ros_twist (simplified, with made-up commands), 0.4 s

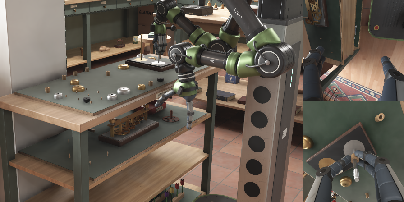R 560 -272 96, -2 1 -100, -86 51 3, 8, tips 0 -13 145, 12 11 147, -12 13 147. L 175 216 -8, 39 -2 -92, -92 5 -39, 126, tips 0 75 145, 12 -74 147, -12 -74 147. Base. Camera -627 1604 565, 52 -80 -31, -83 -55 3

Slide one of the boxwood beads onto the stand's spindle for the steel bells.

right_twist: {linear: {x: 0.000, y: 0.002, z: -0.060}, angular: {x: 0.00, y: 0.00, z: 0.00}}
right_gripper: {position: 0.000}
right_thumb: {thumb_x: 0.000, thumb_y: -0.012, thumb_z: 0.005}
right_index: {index_x: 0.000, index_y: 0.007, index_z: 0.005}
right_middle: {middle_x: 0.000, middle_y: 0.013, middle_z: 0.005}
left_twist: {linear: {x: 0.000, y: 0.000, z: 0.000}, angular: {x: 0.00, y: 0.00, z: 0.00}}
left_gripper: {position: 0.126}
left_thumb: {thumb_x: 0.000, thumb_y: 0.000, thumb_z: 0.000}
left_index: {index_x: 0.000, index_y: 0.000, index_z: 0.000}
left_middle: {middle_x: 0.000, middle_y: 0.000, middle_z: 0.000}
cmd_vel: {linear: {x: 0.000, y: 0.000}, angular: {z: 0.000}}
